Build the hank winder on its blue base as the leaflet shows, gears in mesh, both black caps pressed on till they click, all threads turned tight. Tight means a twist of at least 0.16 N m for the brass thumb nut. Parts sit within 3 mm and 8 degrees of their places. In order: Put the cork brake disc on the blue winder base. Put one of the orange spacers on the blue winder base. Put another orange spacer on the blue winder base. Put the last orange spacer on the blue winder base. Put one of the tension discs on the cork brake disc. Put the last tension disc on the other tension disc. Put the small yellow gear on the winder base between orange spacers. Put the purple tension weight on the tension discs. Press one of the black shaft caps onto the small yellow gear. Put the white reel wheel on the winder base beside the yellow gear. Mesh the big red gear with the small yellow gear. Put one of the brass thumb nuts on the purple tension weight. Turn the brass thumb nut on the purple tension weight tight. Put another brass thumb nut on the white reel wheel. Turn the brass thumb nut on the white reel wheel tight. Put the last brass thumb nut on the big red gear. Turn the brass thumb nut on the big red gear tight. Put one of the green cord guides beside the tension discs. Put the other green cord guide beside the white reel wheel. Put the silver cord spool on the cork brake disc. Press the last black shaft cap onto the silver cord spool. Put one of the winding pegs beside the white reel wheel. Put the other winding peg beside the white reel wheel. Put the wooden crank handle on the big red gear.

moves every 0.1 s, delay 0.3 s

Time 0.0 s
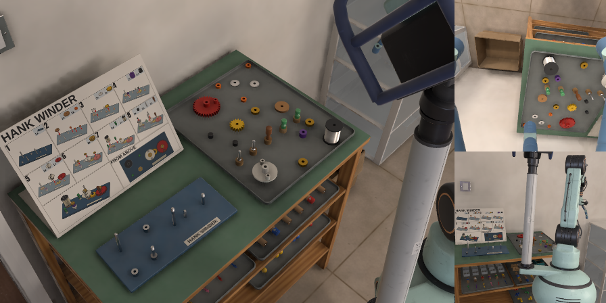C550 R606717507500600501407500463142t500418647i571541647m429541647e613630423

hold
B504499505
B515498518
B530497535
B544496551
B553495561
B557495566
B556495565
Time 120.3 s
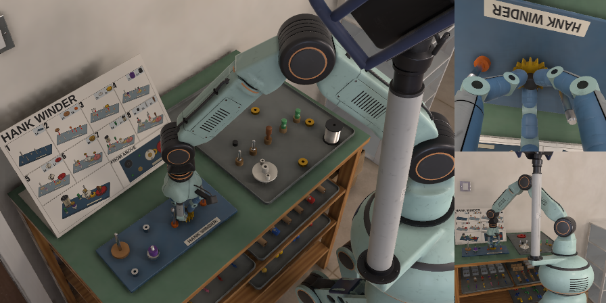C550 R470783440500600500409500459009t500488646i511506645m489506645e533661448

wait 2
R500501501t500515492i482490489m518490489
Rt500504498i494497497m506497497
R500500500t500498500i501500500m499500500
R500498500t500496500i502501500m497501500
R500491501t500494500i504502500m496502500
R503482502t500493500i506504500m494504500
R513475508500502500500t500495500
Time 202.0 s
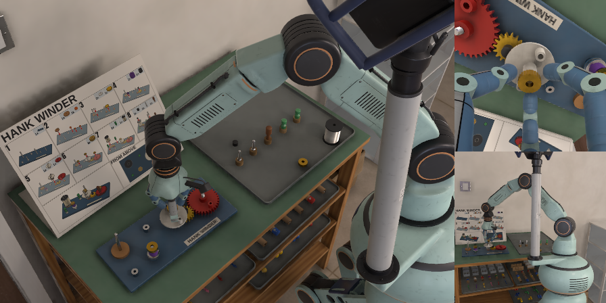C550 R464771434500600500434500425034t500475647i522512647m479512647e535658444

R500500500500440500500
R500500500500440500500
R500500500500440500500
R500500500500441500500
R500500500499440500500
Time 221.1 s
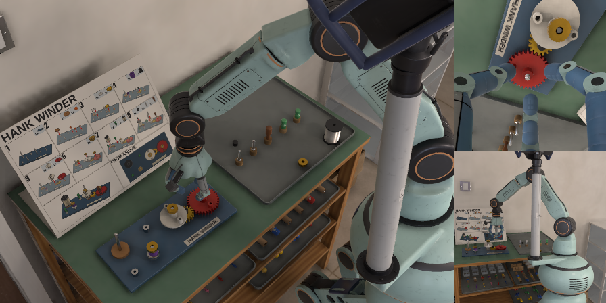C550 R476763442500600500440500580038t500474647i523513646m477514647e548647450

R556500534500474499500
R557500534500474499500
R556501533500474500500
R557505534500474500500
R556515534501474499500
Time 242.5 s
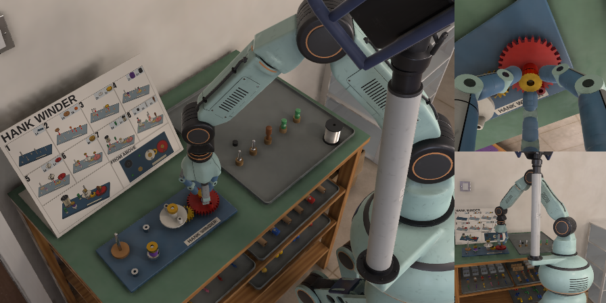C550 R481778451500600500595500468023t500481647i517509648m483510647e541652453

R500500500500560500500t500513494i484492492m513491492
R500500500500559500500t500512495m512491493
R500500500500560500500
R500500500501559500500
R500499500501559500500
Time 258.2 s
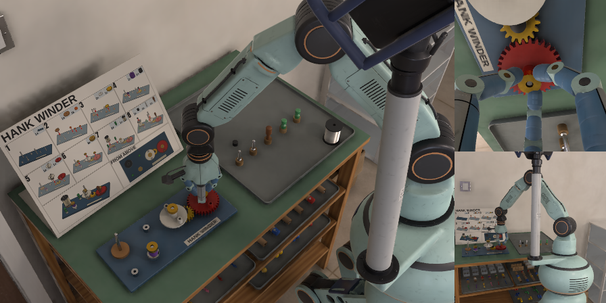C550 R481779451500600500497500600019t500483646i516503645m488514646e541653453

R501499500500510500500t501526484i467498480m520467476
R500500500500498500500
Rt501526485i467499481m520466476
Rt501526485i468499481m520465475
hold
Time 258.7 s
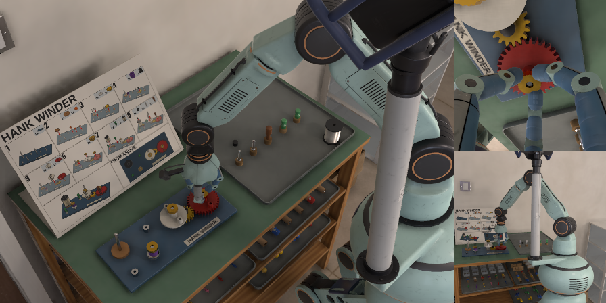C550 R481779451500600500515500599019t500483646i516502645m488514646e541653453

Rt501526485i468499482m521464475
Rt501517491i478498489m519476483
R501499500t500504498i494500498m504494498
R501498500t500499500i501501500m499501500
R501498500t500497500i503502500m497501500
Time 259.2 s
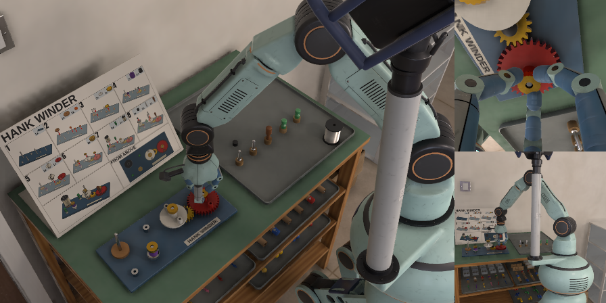C550 R481779451500600500509500600019t500483646i515504645m487513646e541653453

R501495500t500494500i505504500m494502500
R501488501t500494500i505507500m493500500
R503481504i504507501m494498500
R511476513i501505501
R521477524
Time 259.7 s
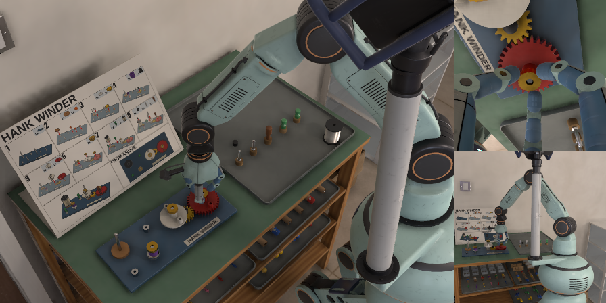C550 R481778451500600500510500600027t500479646i519505646m484515646e541652453

R532486537m499499500
R539496546
R542500549
R543500550
R543500550
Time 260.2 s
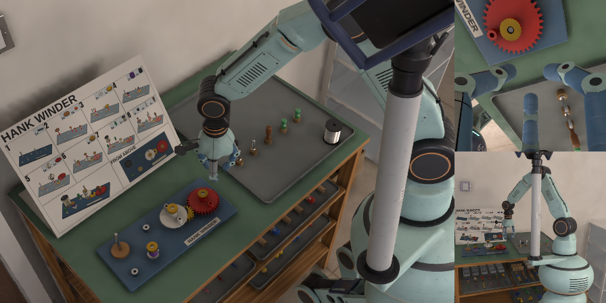C550 R492768464499600500510500600035t500474647i522512646m478513646e552644457

R544500551
R543500551500500499500
R543500551
R543500551
R541502548
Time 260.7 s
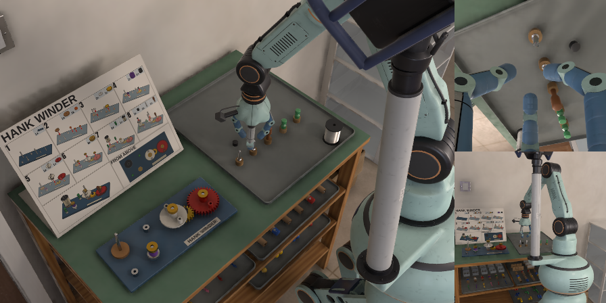C550 R515768491499600500510500600035t500474647i522512646m478513646e565639466

R533509539
R524515528501501499500
R512518515
R504516506
R501509502
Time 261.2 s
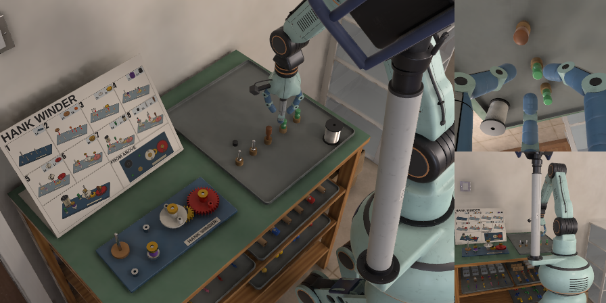C550 R535770515499600499510501599035t500474647i522512646m478513646e573639475

hold
hold
hold
R500503501t500501500i499500500
R501507502t500508497i491495496m509495496
R501512502t500504500i497499500m503498500
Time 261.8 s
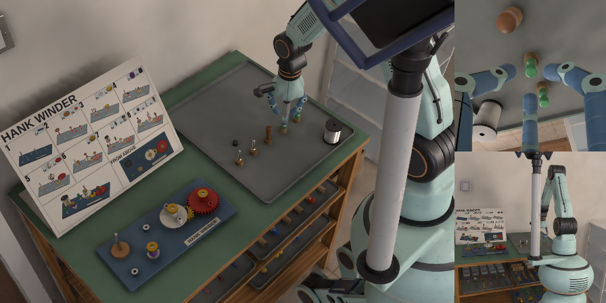C550 R537775518500600500511500599035t500474647i522512646m478513646e571642479

R500514501t500508497i490494496m510494496
R500513500t500499501i502501502m498501502
R500509500t500507498i492495497m508495497
Rt500496502i505503502m496502502
R500501499m496502502
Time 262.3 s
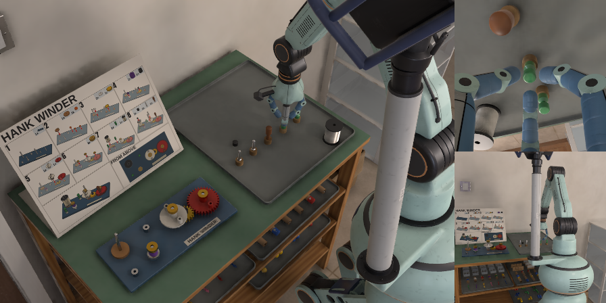C550 R537780519500600500511500599023t500480645i516510645m483510645e569645482

Rt500495502
hold
Rt500505500i497498500m504498500
Ri497498501m504498500
Rt500505500m504498500
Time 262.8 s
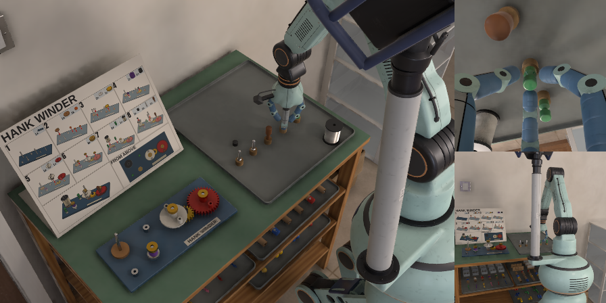C550 R537782519500600500511500599026t500478646i518510646m482510646e568646483

Rt500505500i496498500m504498500
Rt500505500i495497500m504498500
Rt500505500i495497500m504498500
Rt500501500i498499500m502499500
Rt500503498i496498497m504497497
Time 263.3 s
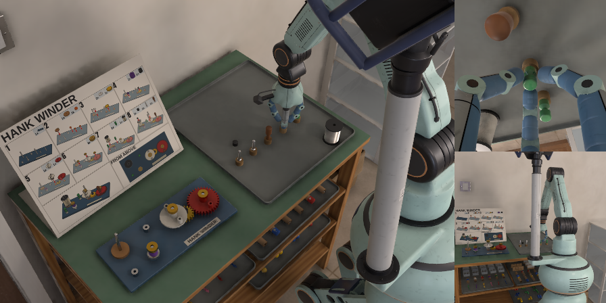C550 R537782519500600500511500599018t500484647i515509647m485508647e568646483

Rt500506496i492495495m508495495
Rt500509495i489494493m511494493
R500499500m510494494
R500491500
R499481499m510495495
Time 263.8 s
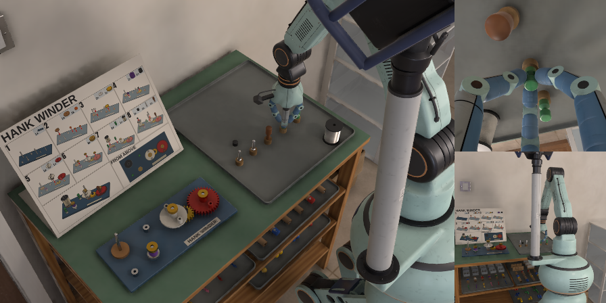C550 R537782519500600500511500599012t500487646i513507646m488507646e568646483

R495468494
R490458487
R479455474
R469459462
R462471454
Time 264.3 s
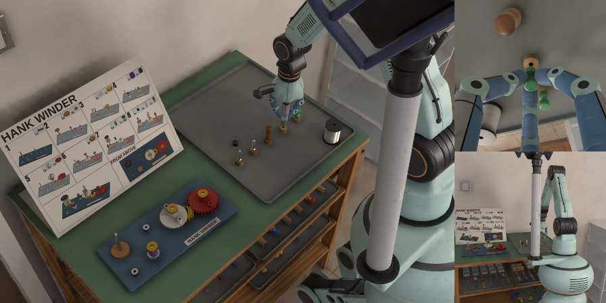C550 R536774518500600500511500599011t500487646i512507646m488507646e571642479

R460485451
R458495449
R458499448
R458501448
R459501449
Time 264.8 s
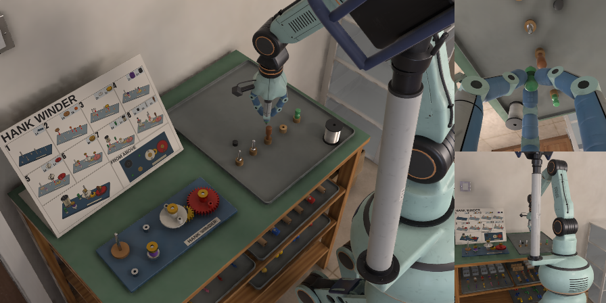C550 R521756497500600501511499599011t500487646i512507646m488507646e575634464

R458501449
R458501449
R458502448
R458502448
R458501448
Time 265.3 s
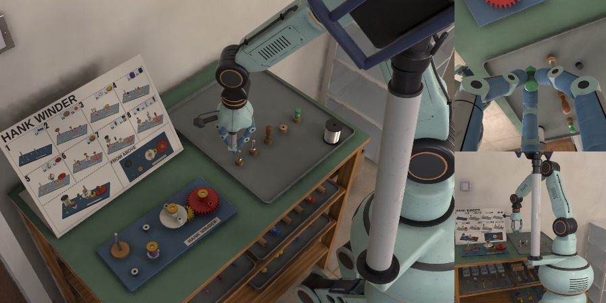C550 R499756469501600501511499599011t500487646i512507646m488507646e565637458

R458501448
R458501448
R457502448
R458502449
R459504449
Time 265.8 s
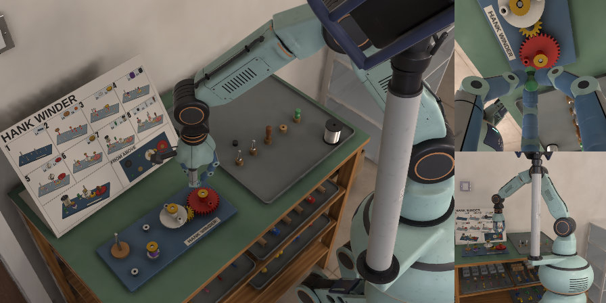C550 R479756444501600501511499599011t500487646i512507646m488507646e549645448

R459514449
R461525451
R467536459500500501500
R475540469
R485533483
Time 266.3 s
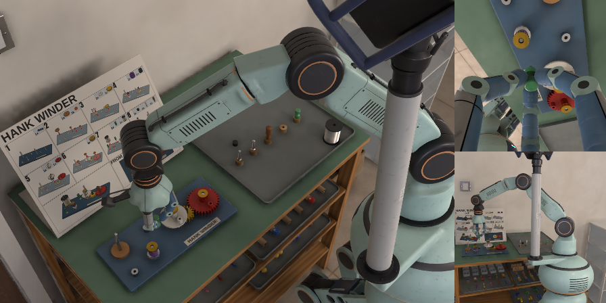C550 R455758413501600500511500599011t500487646i512507646m488507646e532662434

R494522493
R498511499
R500505500
hold
hold
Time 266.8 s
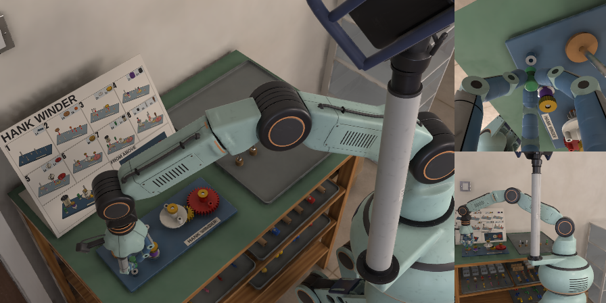C550 R444774399501600500511499599011t500487646i512507646m488507646e521681424

hold
R500502500
R500503500500500501500
R500504501
R499504501
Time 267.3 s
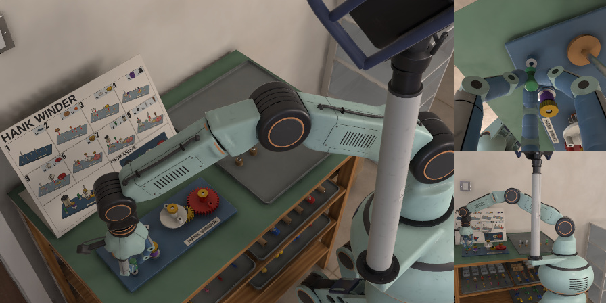C550 R444776399500600500511500599011t500487646i512507646m488507646e521681424

R499505500
R500504500
R500503500
R500503500i490493495m509494495
R500504500
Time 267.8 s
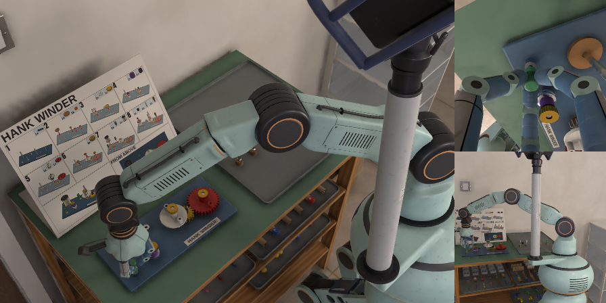C550 R444778399499600500511500599011t500487646i512507646m488507646e521682424

R500504500
R500504500
R500504500
R500504500
R500504500
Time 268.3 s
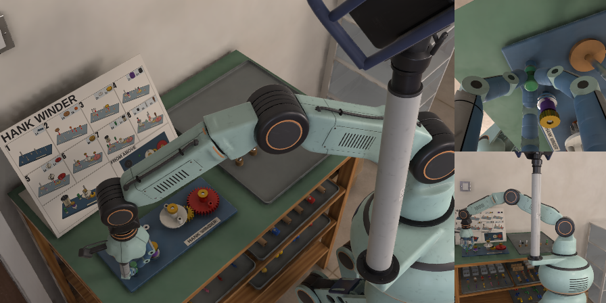C550 R444780399499600500511500599011t500487646i513507646m488507646e520683424

R500500500
hold
hold
hold
hold
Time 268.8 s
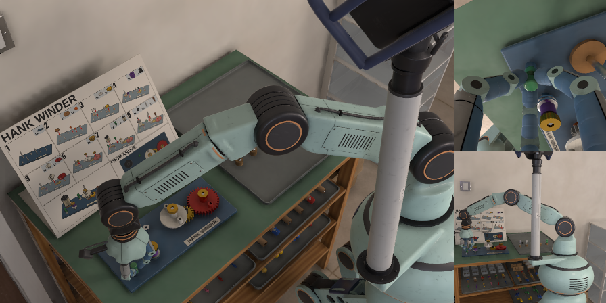C550 R444781399499600500511500599011t500487646i513507646m488506646e520684424

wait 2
R500501500
R500502500
R501503500
R501504500
hold
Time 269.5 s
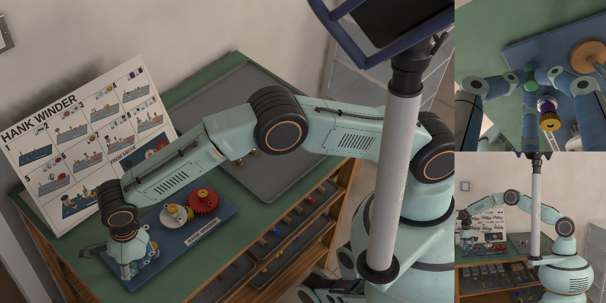C550 R444781399499600500511500599011t500487646i512507646m488506646e520684424

hold
R500500500
hold
hold
hold
hold
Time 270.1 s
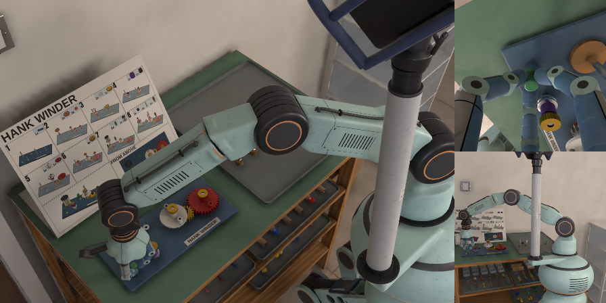C550 R444781399499600500511500599011t500487646i513506646m488506646e520683424

hold
Rt500504498i494497497m505497498
R500500500t500501500i499500500m501500500
R500499500t500498500i502501500m498501500
R500497500t500496500i503502500m497502500
R501490501t500493500i506503500m494503500
R502481503t500493500i505503500m494503500
R509469511m496502500
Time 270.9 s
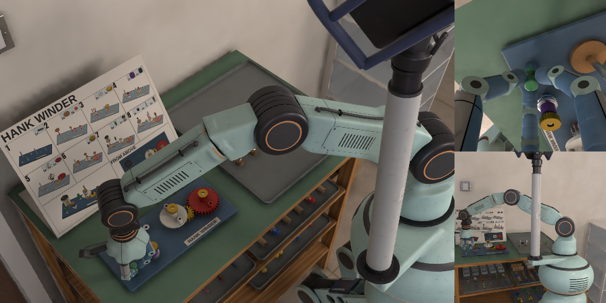C550 R444781399499600500511500599014t500486646i514507647m487507646e520683424

R518463521500498500500i501501500
R528470533500497500500
R536483543500496499500
R539493549500496499500
R540498549501496499500
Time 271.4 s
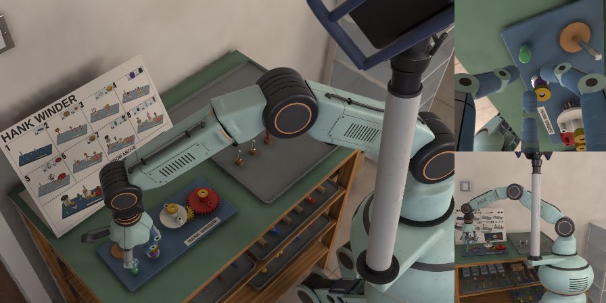C550 R447769404498600500510500600028t500478646i519510647m481510646e525672428

R541500550501496499500
R542500550500496499500
R541500549500496499500
R541500549500496499500
R540500549500496499500
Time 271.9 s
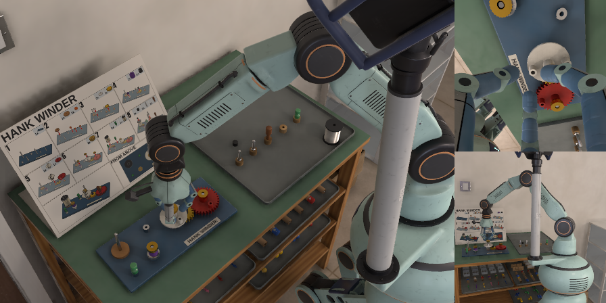C550 R468764429498600500502500600028t500478646i519511647m481510646e540653443

R540500549501496499500
R540500548501495499500
R540500549500495499500
R540499549500496499500
R541499550501496499500
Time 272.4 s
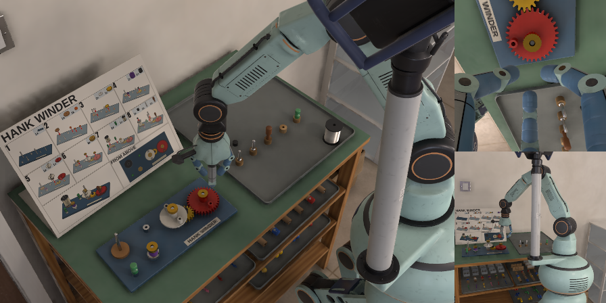C550 R490764456499600500495500600028t500478646i519511647m481510646e554643455

R540500549501496499500
R540500549500496499500
R540500550500496500500
R540500549501496499500
R540500549501496499500
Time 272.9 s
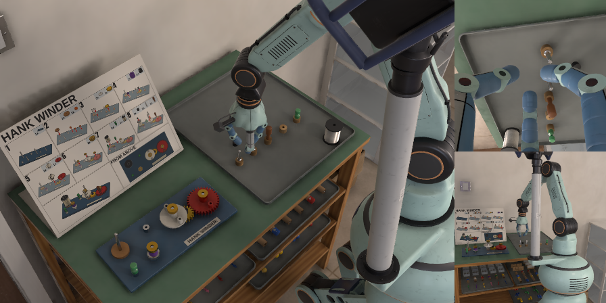C550 R511764483499600500486500599028t500478646i519511647m481510646e567637463

R540500550501496499500
R540501550501495499500
R538505548501496499500
R532515541501497499500
R524524531501497499500
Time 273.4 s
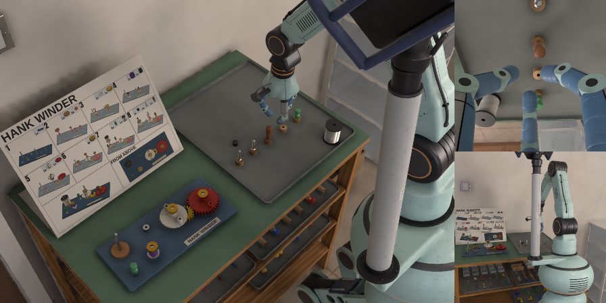C550 R533764510499600499479500598028t500478646i519511647m481510646e576636471

R514525518
R505519508
R500510502
R500504500500500500500
hold
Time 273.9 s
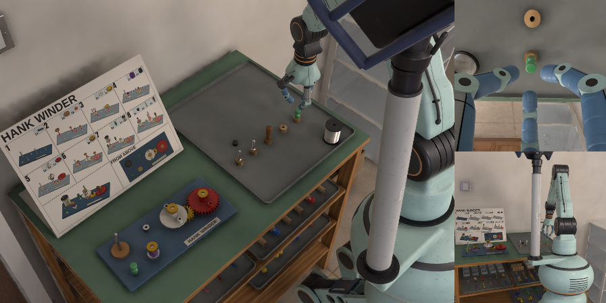C550 R548771528500600500473500596028t500478646i519511647m481510646e576642482

hold
R499503501
R499507501
R499512500
R500515500
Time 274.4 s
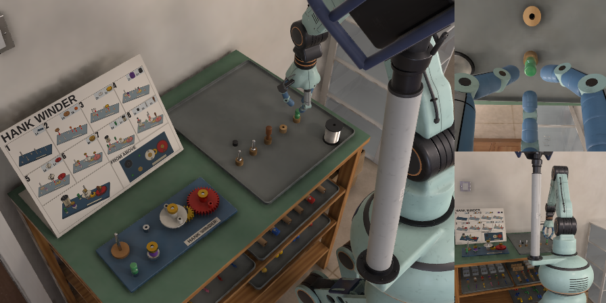C550 R548775529500600500473500596028t500478646i519511647m481510646e575643484

R500513500
R500509500
hold
R500501500
hold
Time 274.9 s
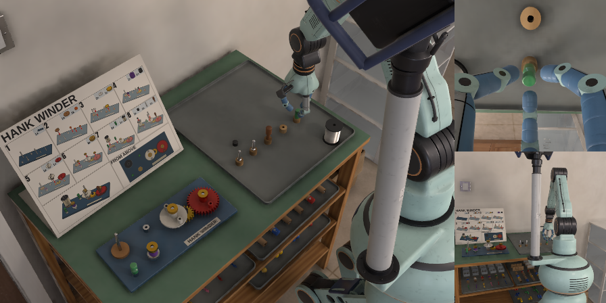C550 R548781530500600500473500596028t500478646i519511647m481510646e573646488

hold
Rt500504500i496498500m504498500
hold
Rt500504500i496498500
Rt500504500i495498500m504498500
Rt500504500i496498500
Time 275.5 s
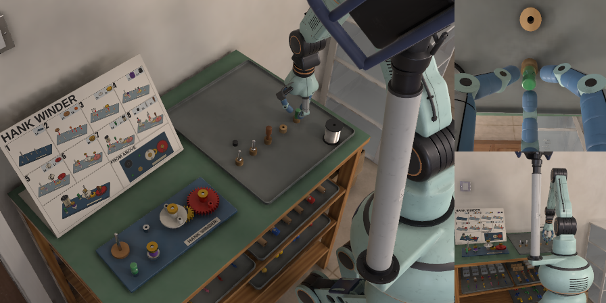C550 R548782530500600500473500596024t500480646i518510647m483510646e572647489

Rt500504500i495497500m504498500
Rt500504500i495497500m504498500
Rt500501500i499499499m501500500
Rt500503498i495497497m504498498
Rt500507496i491495494m508496495
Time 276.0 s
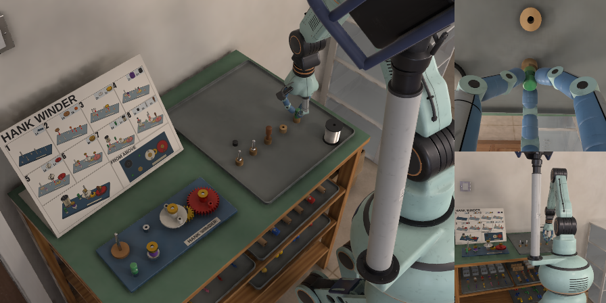C550 R548782530500600500473500596014t500485647i512507647m487507647e572647489

Rt500509495i488493493m511494493
Rt500508496m510494494
R500495500t500506497i491494495m508495496
R500487500t500505498i493495496m506496497
R498475497
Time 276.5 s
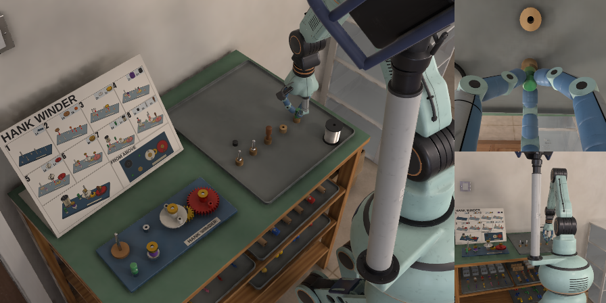C550 R548782530500600500473500596011t500486646i511507646m488507646e572647489

R493462492
R483458484m506497497
R472463473500499500500t500507497i492495495m507496496
R463475465i491494495m508495496
R458489461t500508496i490494494m509495495
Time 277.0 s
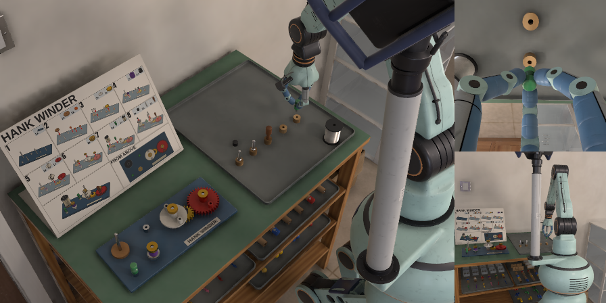C550 R547772528500600500473500596012t500485646i511507646m488506646e576641482

R455498458499499500500
R456501458
R456501458499499500500
R456500458
R456501458500499501500
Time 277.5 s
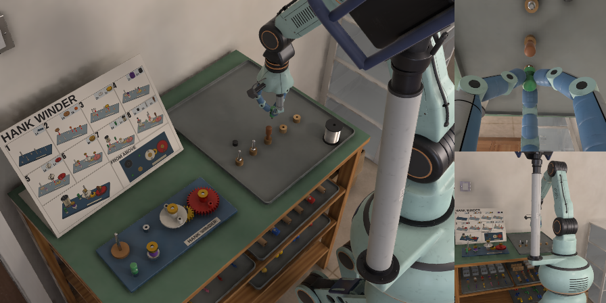C550 R525760507500600500471500596011t500486646i511507646m488506646e574636469

R456501458500498501500
R455501457
R454501457
R455501458499499501500
R455501458
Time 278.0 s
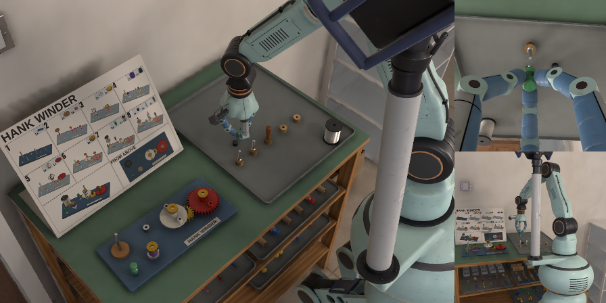C550 R502760484501600501469499595011t500486646i511507646m488506646e564639464

R456501458499499500500
R455501458499498500500
R456501458
R456501457i491493495m509494495
R456503458500499501500
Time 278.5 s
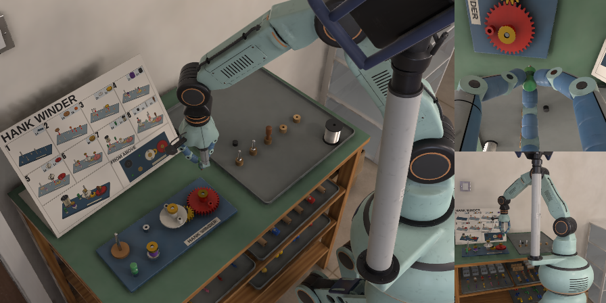C550 R478760460501600500468500595011t500486646i511507646m488506646e550646457

R455508458
R461518463499499501500
R469530471499499501500
R479533481
R490526491
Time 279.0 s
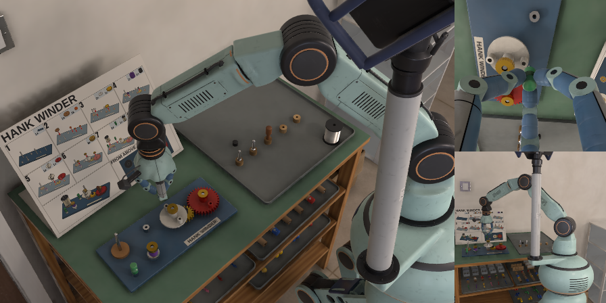C550 R456762439501600501466500594011t500486646i511507646m488506646e533660446

R497516497
R500507500t500507497i492494496m508495496
Rt500505498i494495497m506496497
hold
hold
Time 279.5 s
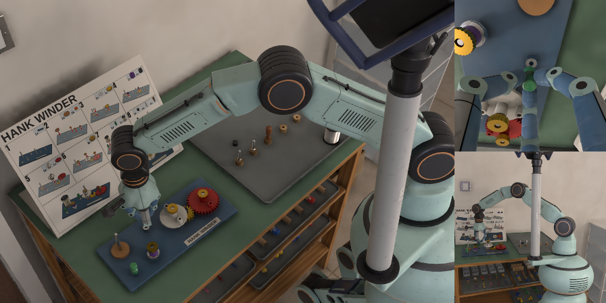C550 R447776430500600500465500594011t500486646i511507646m488506646e524673441

R500501501t500506497
R499502501500500501500
R499503501
R499504501
R500504500
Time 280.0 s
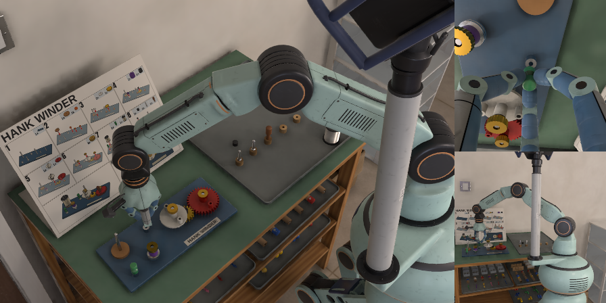C550 R447776430500600500465500594012t500485646i511506647m488506646e524673441

R500504500
R500504500
R500504500
R500504500
R500504500
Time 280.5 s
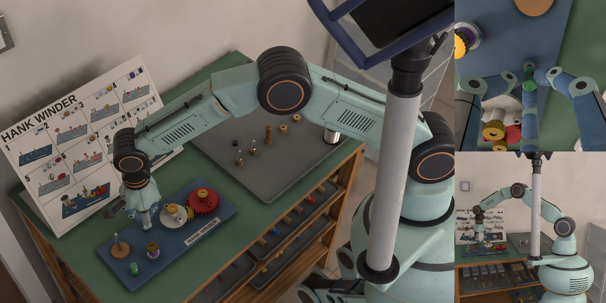C550 R447778430499600500465500594012t500485646i511506647m488506646e523674441

R500504500
R500504500
R500504500
R500504500
R500503500
